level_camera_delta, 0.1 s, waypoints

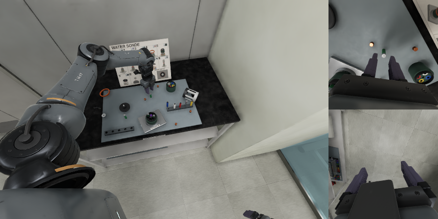R 414 784 -142, 0 100 0, 58 0 -82, 94. L -105 751 603, 1 100 0, 65 0 76, 32. Base. Head 55 59. Camera 1622, 0 86 51, 100 0 0

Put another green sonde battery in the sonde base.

R500499500 L498509503501500500500 B500500500 E498500
